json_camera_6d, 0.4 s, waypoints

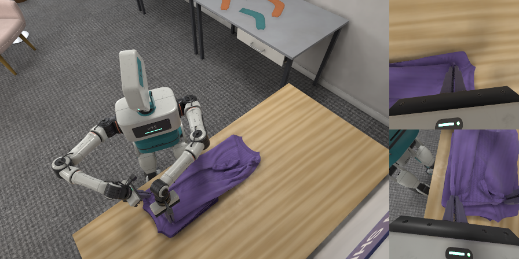R -247 344 1300, 42 29 86, 61 61 -50, 4. L -116 441 1219, 13 74 66, -80 47 -37, 4. Base. Camera 2097, -8 -57 -82
{"right": {"position": [-0.247, 0.344, 1.300], "rotation": [0.675, -0.733, -0.080, 0.607, 0.614, -0.504], "gripper": 0.004}, "left": {"position": [-0.116, 0.441, 1.219], "rotation": [0.584, 0.479, -0.655, -0.802, 0.466, -0.373], "gripper": 0.004}, "base": [0.000, 0.000, 0.000]}

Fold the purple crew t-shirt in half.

{"right": {"position": [-0.250, 0.344, 1.302], "rotation": [0.680, -0.729, -0.075, 0.606, 0.617, -0.502], "gripper": 0.024}, "left": {"position": [-0.119, 0.445, 1.218], "rotation": [0.585, 0.485, -0.651, -0.801, 0.470, -0.370], "gripper": 0.024}, "base": [0.000, 0.000, 0.000]}
